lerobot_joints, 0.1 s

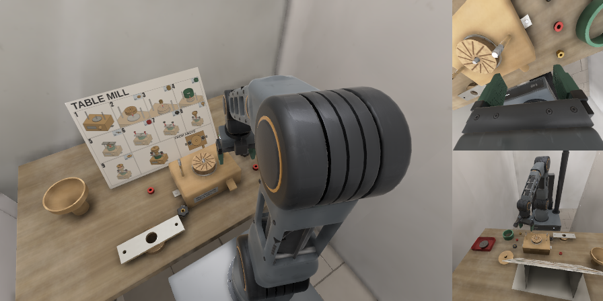R joints 21 -4 131 0 52 -2, 349 -109 155, 1 0 -100, -32 -95 0, 85. Torso joints 488. Base. Camera 7 127 662, 56 -33 -76, -51 -86 0
{"j1.pos": 20.7, "j2.pos": -3.6, "j3.pos": 130.7, "j4.pos": 0.3, "j5.pos": 52.3, "j6.pos": -2.5, "grip.pos": 90, "t1.pos": 488.0, "forward.pos": 0.0, "left.pos": 0.0, "turn_left.pos": 0.0}

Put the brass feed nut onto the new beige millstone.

{"j1.pos": 29.9, "j2.pos": -1.8, "j3.pos": 135.0, "j4.pos": 0.0, "j5.pos": 46.2, "j6.pos": -0.4, "grip.pos": 90, "t1.pos": 488.1, "forward.pos": 0.0, "left.pos": 0.0, "turn_left.pos": 0.0}
